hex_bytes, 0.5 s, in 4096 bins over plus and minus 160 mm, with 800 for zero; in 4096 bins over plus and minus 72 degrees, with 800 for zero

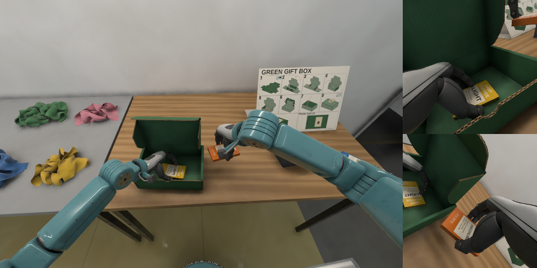R 78 441 338, 0 100 0, -32 0 95, 53, tips 16 12 124, 21 80 125, 4 80 126. L -116 558 324, 48 88 1, -13 8 -99, 50, tips 15 -14 124, 21 -76 125, 4 -81 125. Base. Head -8 47. Camera 1360, 0 73 68, 100 0 0

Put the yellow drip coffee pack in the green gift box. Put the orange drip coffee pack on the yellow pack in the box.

9B56838887FE7FF83499D8008008008008008008008008008008058038008008006F88028B18118087C6804802779810800800800800800
